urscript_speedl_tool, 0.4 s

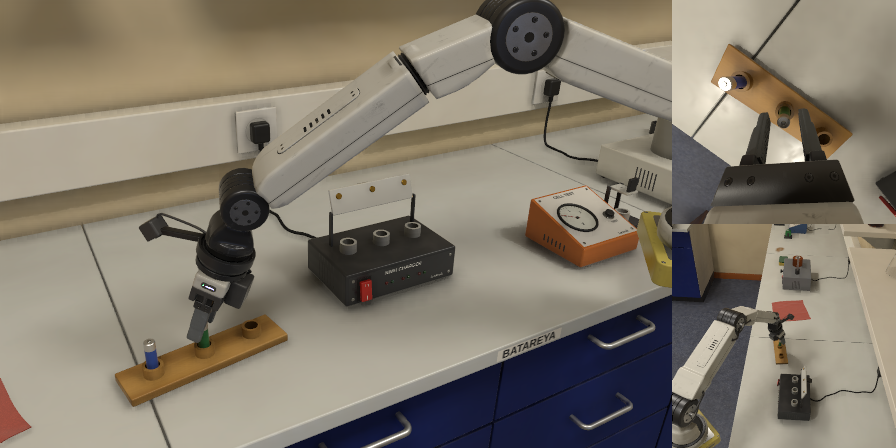R -167 467 656, -34 94 6, 19 0 98, 33. Camera 1387, 0 45 90, 100 -1 0

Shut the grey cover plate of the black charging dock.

speedl(in_tool([0.026, 0.051, -0.147, -0.07, -0.08, 0.25]), a=5)
rq_move(133)
